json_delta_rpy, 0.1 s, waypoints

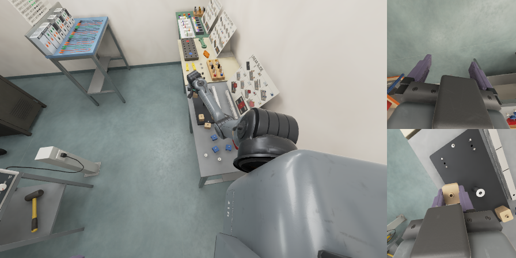R 316 -771 958, 0 -34 -94, -100 -3 0, 35. L 579 275 968, 0 0 -100, 0 -100 0, 94. Base. Head -77 60. Camera 174 -65 1674, 11 -48 -87, -98 -22 0

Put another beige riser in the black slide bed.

{"right": {"position": {"x": 2.7, "y": -17.5, "z": -7.8}, "rotation": {"roll": -0.1, "pitch": 0.0, "yaw": 4.0}, "grip": 0.00}, "left": {"position": {"x": 0.0, "y": -0.3, "z": 0.3}}, "base": {"forward": -0.2, "left": 0.5, "turn_left": 0.0}, "head": {"pan": 0.1, "tilt": 0.0}}
